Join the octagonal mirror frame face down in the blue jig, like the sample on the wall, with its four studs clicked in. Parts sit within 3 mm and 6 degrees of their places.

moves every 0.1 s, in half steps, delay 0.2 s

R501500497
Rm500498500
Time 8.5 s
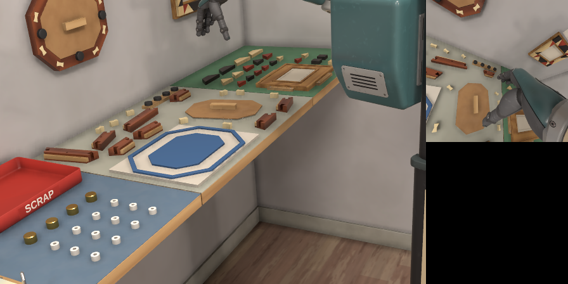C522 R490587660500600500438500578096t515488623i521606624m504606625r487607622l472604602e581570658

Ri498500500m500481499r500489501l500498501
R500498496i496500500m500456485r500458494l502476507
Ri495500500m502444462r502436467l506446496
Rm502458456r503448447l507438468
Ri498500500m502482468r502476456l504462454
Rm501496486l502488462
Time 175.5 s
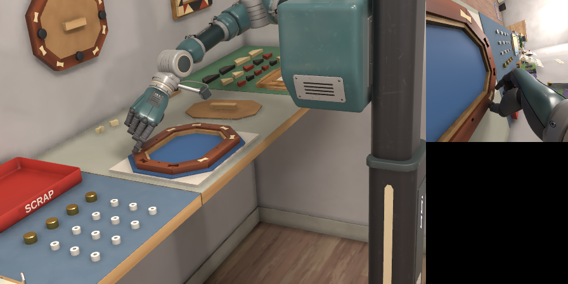C522 R439635584447585504487496401021t515522625i515571626m506545571r490540564l478540557e523571660

Rl501500501
hold
R500498500t500499500i500501500m500499501
R494492510502504499500
R487488529501512497500m500499501
R475488559500522496500
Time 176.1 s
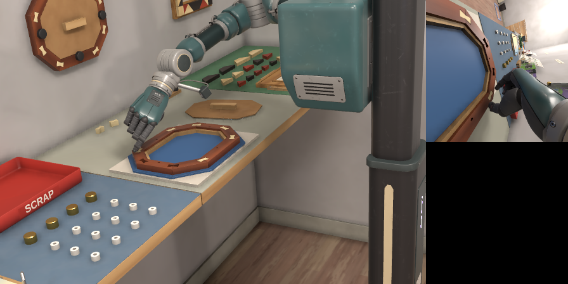C522 R439634585448585504486497401021t515522625i515572626m507544573r490540566l479539559e523571660

R463492587500532496500
R455496608500538496500e515490510
R452498615499540494500e511490507
R449498618497542495500e506496503
R449498618497544495500
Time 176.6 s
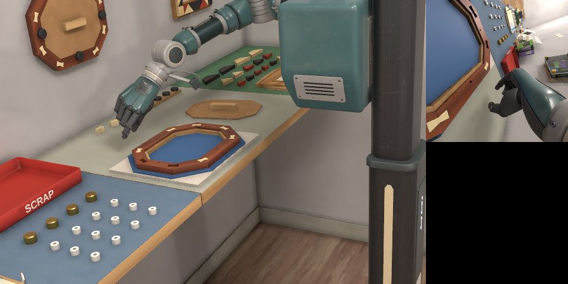C522 R429633610455588518458497409021t515522625i515572626m507544574r490540566l479539559e527568662

R447496619497544495500
R448498617497542495500
R454502611498540497500e476506486
R459504599498536497500e471506482
R468506572499526498500e474512483
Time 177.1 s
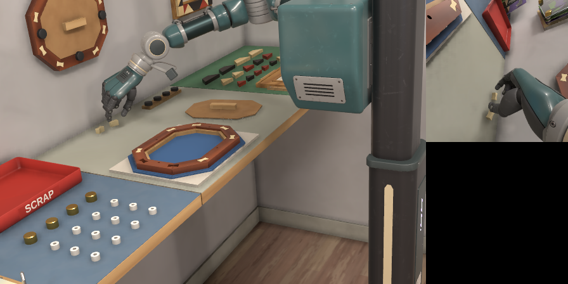C522 R416633643470591529426497433021t515522625i515572626m507544574r490540566l479539559e525569661

R481508542500516500500e478512487
R491504517
R499500503
hold
hold
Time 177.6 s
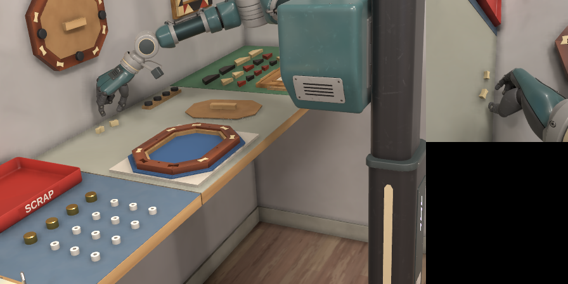C522 R411635654475591532418497443021t515522625i515572626m507544574r490540566l479539559e521570659

R504508491500502500500
R508520486
R508526486
R507526491t501504500i500495500
R503522494t501506500i500493500
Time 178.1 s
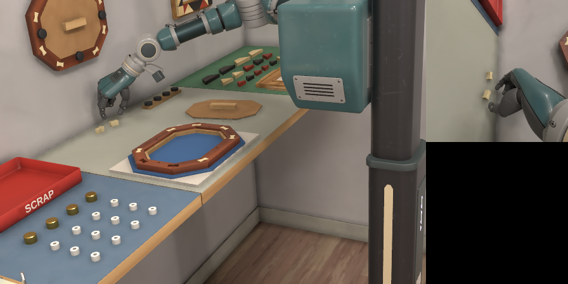C522 R412639653475591532417497444021t515522625i515572626m507544574r490540566l479539559e522571659

R501514495t500506500i500493500
R501506497t500505500i500493500
Rt500505500i501493500
Rt500501500i500497499
Rt501505499i501493498m500500499r500500499
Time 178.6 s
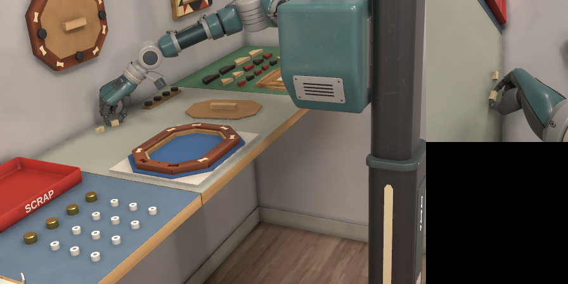C522 R412642652475591532417497444011t515528625i515564626m507543574r490540566l479539559e521573658

Rt501510497i501490496m500500497r500500497l500500497
Ri501491497l501500497
R501496495t501511497i502490497m500500497r500500497
R503484494m500500497r500500497l501501498
R505470488500496500500t501510498m500500497l500500498
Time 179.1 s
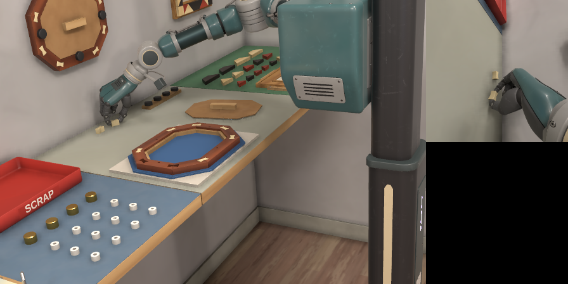C522 R412642652475591532417497444010t515528624i515562625m507544571r490540563l479539557e521573658

R513456467500482500500
R524448439500468500500m500500497r500501497l500500498e519482512
R536462411500452500500
R544482390500440500500
R548498381499434498500i501490498m500500497r500501498l500501498
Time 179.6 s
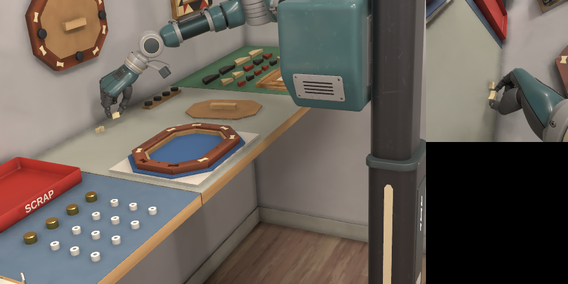C522 R417632641468591526432497427010t515528625i516562626m507544567r490541559l479540554e525570661

R547498379500432500500e495528496
R548500376500432500500
R547500375499432498500i501490497m500501498r500501498l500501499
R545498376499432498500
R546500378499432498500e456520465
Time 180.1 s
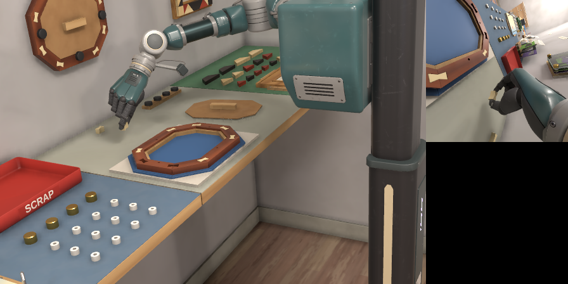C522 R429631608459591503487497401010t515528625i516562626m507544563r490542557l478541552e524577660

R546500378499432498500e451510460
R543500380500434500500
R540504390500440500500
R534506408499450498500
R523508440499466498500
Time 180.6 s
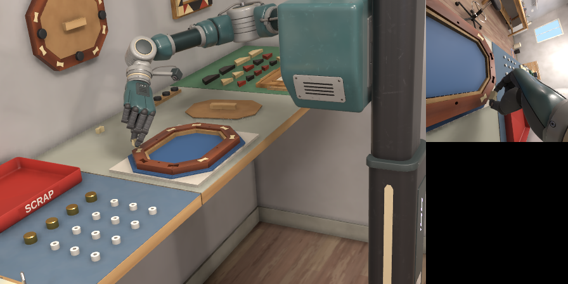C522 R441631576465591479546497411010t515528625i516562626m507545562r490542556l478542551e511581649

R513510467500480500500
R505508485
hold
hold
hold
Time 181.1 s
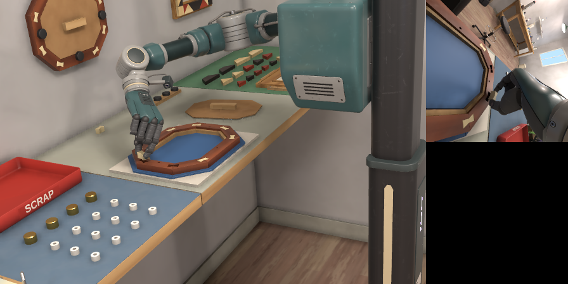C522 R444633567470591473561496421010t515528625i516562626m507545562r490542556l478542551e507583643

hold
hold
R500500500
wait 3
R503502498
R502506499499500503500e501498502
R502506499
R502506499
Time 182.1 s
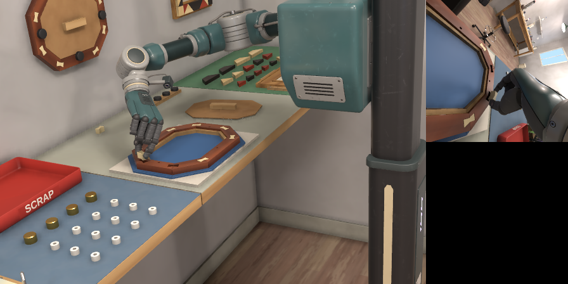C522 R444634567469591473561497421010t515528625i516562626m507545562r490542556l478542551e507583644

R501508497
R501508497
hold
hold
hold
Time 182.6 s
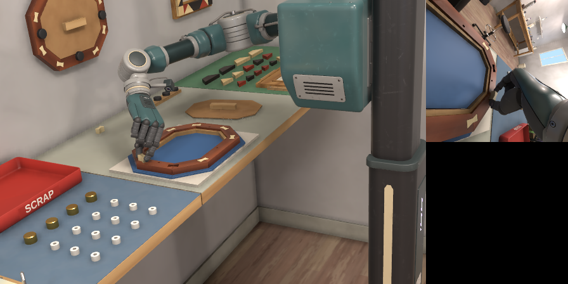C522 R444636567469591472561497421010t515528625i516562626m507545562r490542556l478542551e507584644

Rt501505499i500495499
R501502497t501500500i500499500
Rt500499500i500501500
Rt500498500i500501500
Rt500497500i500502500
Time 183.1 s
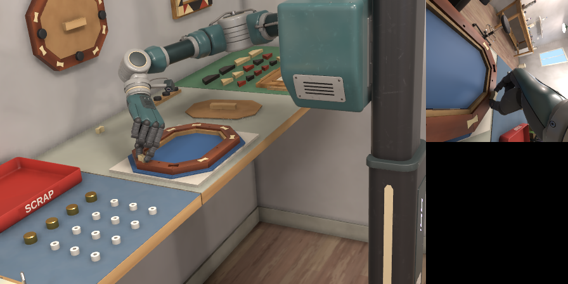C522 R444636567468591472561497421012t514527625i515564626m507545562r490542556l478542551e507584644

Rt501496500i500502499
Rt501492500i500508499m500499504r500500503l500499503
Rt501491500i500506499r500499504
Rm499500507r500498507l501498506
Rt502495500m499500506l501499503
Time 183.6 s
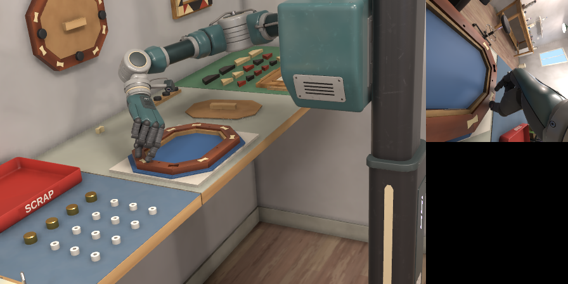C522 R444636567468591472561497421020t514522624i515570625m507544565r490542558l478541553e507584644

R499500498m500500506r500500504l500500503
R499496498m500500502r500500502l500500502
R501496497m500500502r500500502
Rt501501500m500500502r500500502
Rt500504500r500500502l501500501
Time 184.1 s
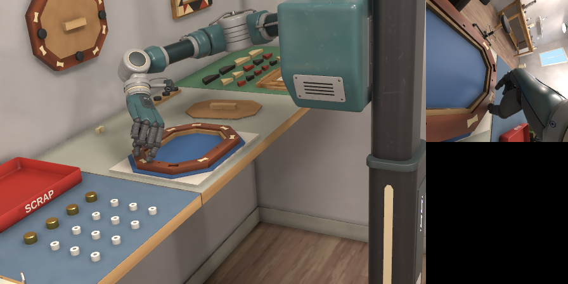C522 R444635567469591472561497421025t516517624i515571625m506544572r490541565l478540558e507584644

Rt499505500
Rm500500501
R498496504500502500500t499503500i500497500r500500499
R491488517500508500500t500499500i500501500r500499500l500499501
R480486540500518500500t500499500
R466490564500530500500
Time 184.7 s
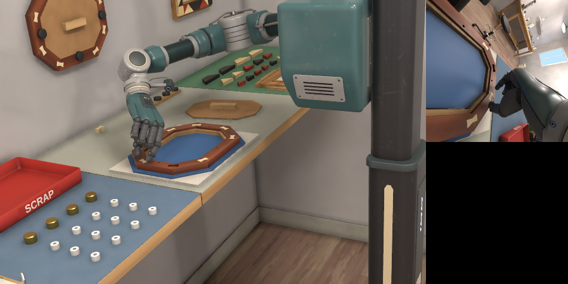C522 R443635568468591473560497420019t515523624i515570625m506543574r490541566l479540559e508583645

R455496585500540500500e523490528
R446498597500544500500e525488527
R444498603502546499500e522492522
R444500603502548499500e516496516
R444500603500548500500e512496512
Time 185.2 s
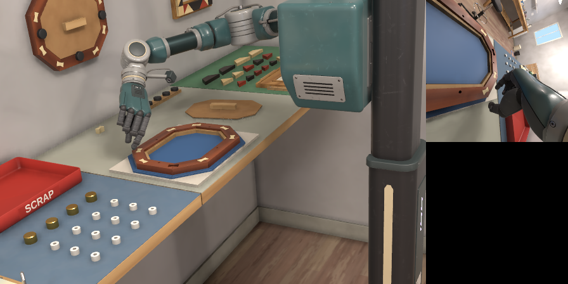C522 R432633590462591484531496405021t515522624i515572625m506544574r490540566l479539560e514581651

R443498604500548500500e506496506
R443498604503546501500e500496500
R442498602503546501500e491494493
R444500598500546500500e486496488
R449502591500542500500e480498482
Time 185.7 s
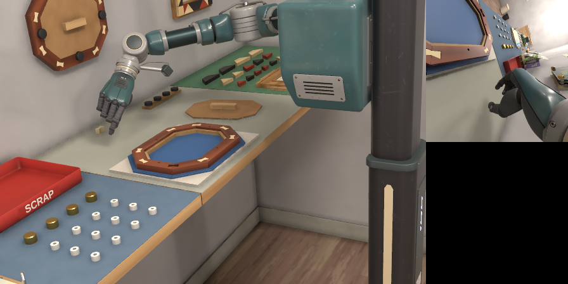C522 R415633622460592504483497401021t515522624i515572625m506544574r490540566l479539560e515580653

R459506573503534501500e479500480
R473508549503524501500
R486508524501514502500
R495504508
hold
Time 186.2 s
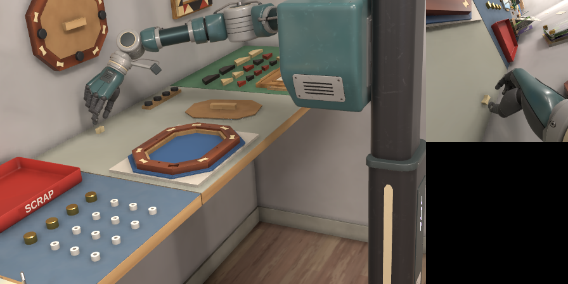C522 R406635640463592514458497409021t515522624i515572625m506544574r490540566l479539560e511580649

hold
hold
hold
hold
R501498495
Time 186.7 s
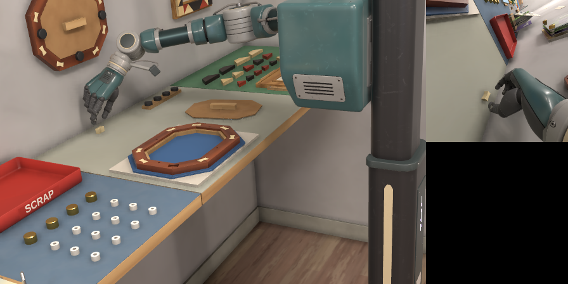C522 R405635641462591515457497410021t515522624i515572625m506544574r490540566l479539560e511580649

hold
R502498496
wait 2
R501508497
R499518498502502499500
R497524499
R499524498t500502500i500498500
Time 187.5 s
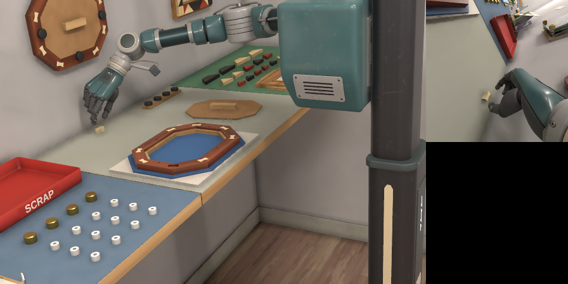C522 R405637641463592515457497410021t515522624i515572625m506544574r490540566l479539560e511581648

R502520499t500505500i500496500
R503514498
R501506497t500504500i500496500
Rt500504500i500496500
Ri500496500
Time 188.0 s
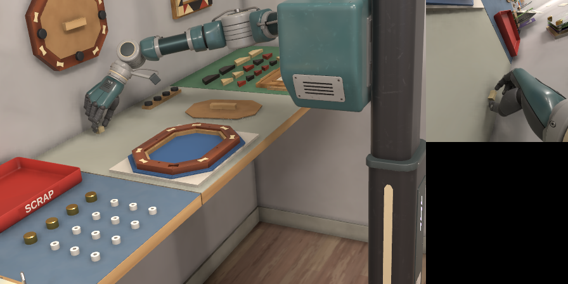C522 R405642641463592515456497410015t515526624i516569625m506544574r490540566l479539560e510584647

Rt500503500i500496500
Rt500504500i500496500
Rt500502499i500498499
Rt500506498i500494498m500500498r500501498l500501498
Rt501508498i501492498m500500497r500500497l501500497
Rm500500497l501500497
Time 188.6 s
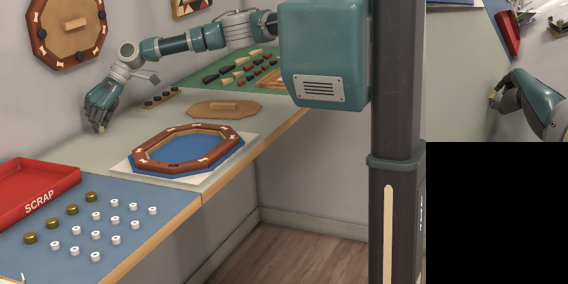C522 R405642641463592515456497410010t515529624i515565625m506544574r490540566l479539559e510584647

Rm500500497r500500497l501501497
Rm500500497r500500497l501500497
Rm500500497r500500497l500500498
Ri501492498m500500497r500500497l500500498
R502496496
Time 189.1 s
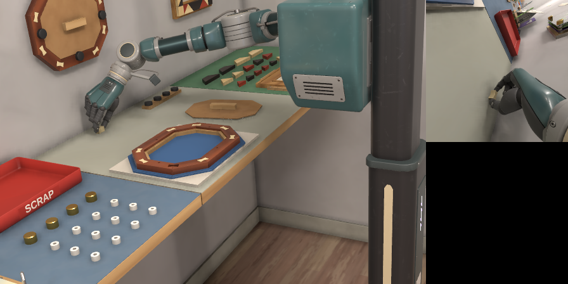C522 R405642641463592515456497410009t515530624i516565625m507544569r491540561l479539555e510584647

R504486495m500500497r500501497l500501498
R507472491500496500500
R520456474500484500500m500500497l500501498
R534448452500470500500r499501499e514476520
R552460427500454500500e516484519
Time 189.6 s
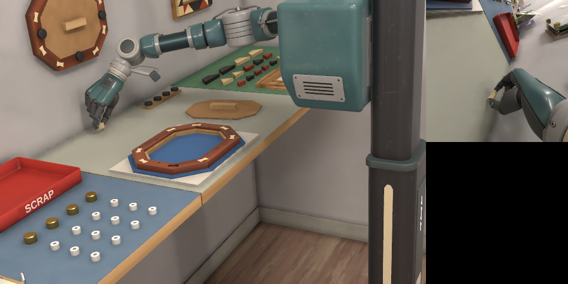C522 R406637639462592513461497408009t515530624i516564625m507544565r491541558l479540552e511581649

R566480407500440500500m500501498r499501499l500501499e512500512
R572494397499432498500e505510501
R573500396499430498500e497510495
R572500394499430498500r500502499e488508488
R571500393499430498500e482510481
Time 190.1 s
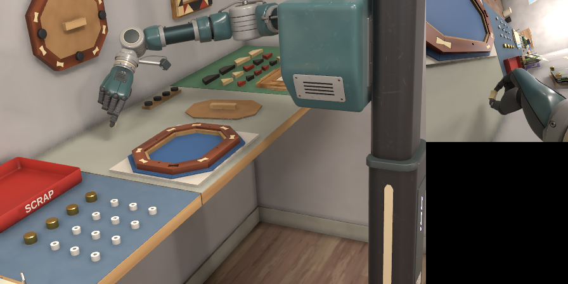C522 R422631615460591492513497401010t515530624i516564625m507545562r490542556l478542551e515580652

R571500393499430498500e473508474
R571500393499428498500e473506470
R571500393499428498500e463506461
R569500392499430498500e462506455
R569500392500430500500e458504448
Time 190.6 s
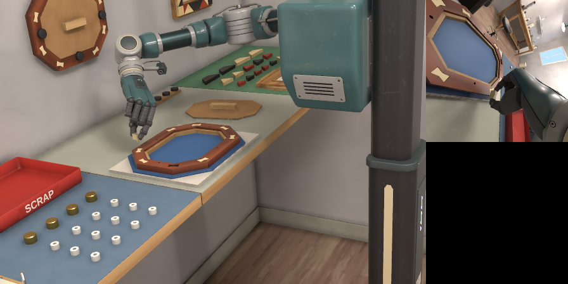C522 R442631587473591470570497429010t515530624i516564625m507545562r490543556l478542551e509581646

R568500395500432500500e454500441
R562502405499438498500e457502439
R551506421499448498500
R536510446500466500500
R519510470500482500500
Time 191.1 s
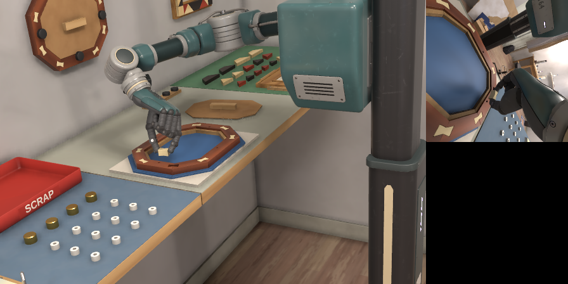C522 R459631561495591459598497480010t515530624i516564625m507545562r490543556l478542551e499582632

R509506488500492500500
hold
hold
hold
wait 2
R500500500
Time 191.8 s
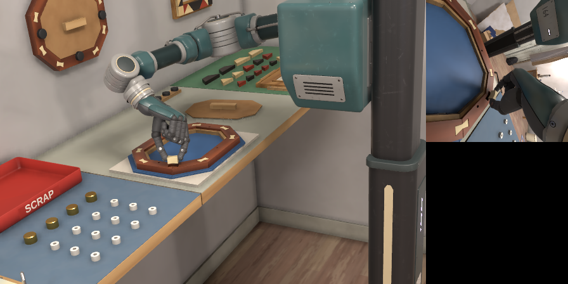C522 R462633557498591459599497488010t515530624i516564625m507545562r490543556l478542551e497583629

hold
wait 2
R502504499501502497500
R502508499
R501508497
R501506497
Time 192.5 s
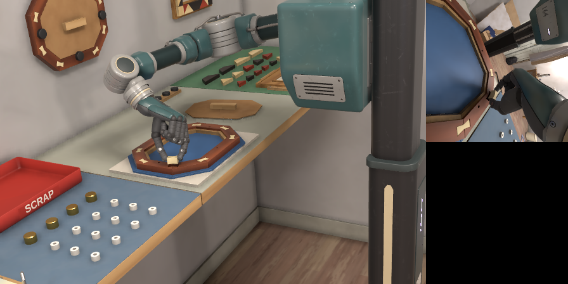C522 R462634557499591459599496487010t515530624i516564625m507545562r490543556l478542551e497584629

R502506499
R502508499
hold
hold
hold
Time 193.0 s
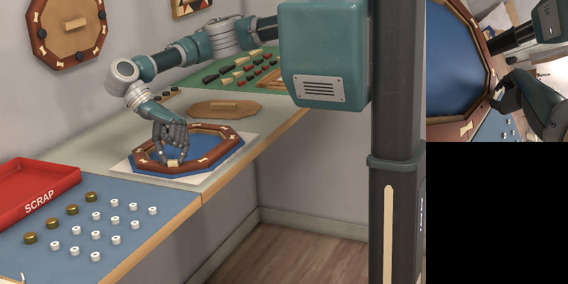C522 R462636557499591459599496487010t515530624i516564625m507545562r490543556l478542551e497585629

Rt500504499i500496499
Rt501500500i500499500
R502502499t500499500i500501500
Rt500498500i500502500
Rt500497500i500502500
Rt500496500i500503500
Rt501493500i500504500m500499504r500498504l500499503
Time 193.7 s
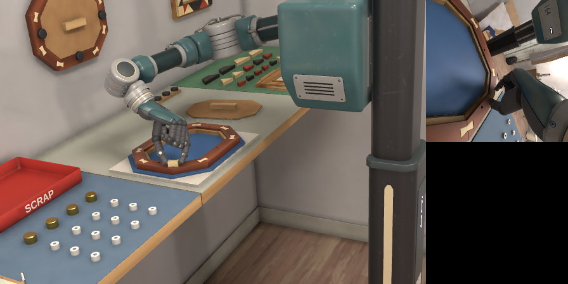C522 R462636558499591459599496487012t514529624i515567626m507545562r490543556l478542551e497585629

Rt501493501m500499506
Rt502493501r500498507l501498506
Rm500500506r500500504l500499503
R501500497t502495501m500500506r500500504
R499498498r500500502l500500502
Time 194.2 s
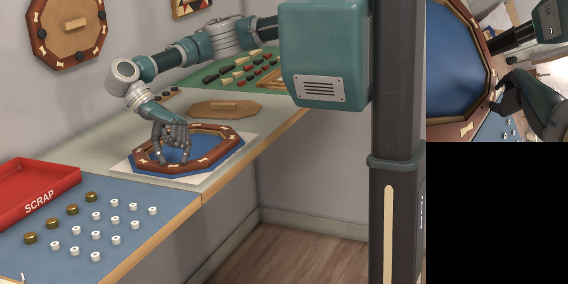C522 R462636557499591459599496487019t514523624i515571626m507544569r490541562l478540556e497585629

R499496498r500500502
Rm500500501r500500502
Rt501500500l501500502
Rt500503500r500499501
Rt499503500
R505496504502504499500
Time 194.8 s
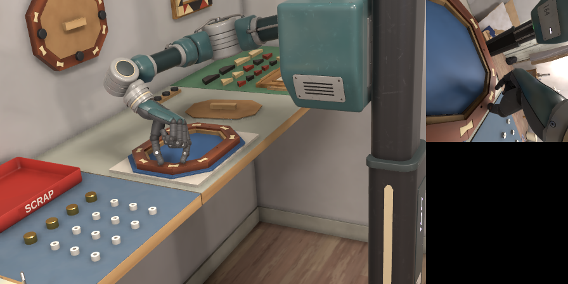C522 R461635557499591459599496487022t516520625i515571626m507544574r490541566l479540559e497584629

R508490518502510499500
R516486546503522498500e530486554
R524488576508536498500e554484584
R531494600511548496500e574486598
R537498613513554495500e592490601
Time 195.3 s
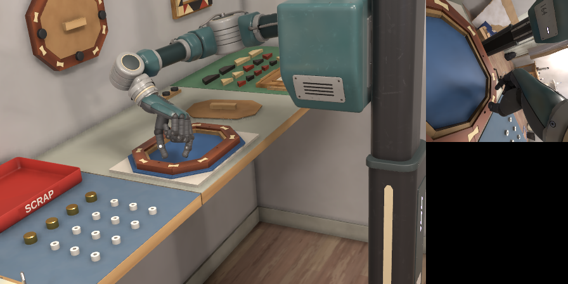C522 R464633567494593463596495472020t515522625i515571626m507544574r490540566l479540559e504582640

R537498618512556493500e603486595
R536498616511558491500e603486581
R533498615510558489500e605488568
R533500615510556489500e603486556
R531500616507556489500e605482547
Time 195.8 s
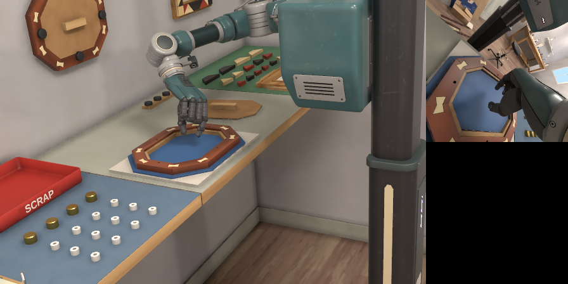C522 R473633600485597480568495427020t515522625i515571626m507544574r490540566l479540559e531578663

R531500616507556489500
R532498618506556487500
R532498618506556487500
R531498619504558486500e580488513
R531498619504558486500e572486508
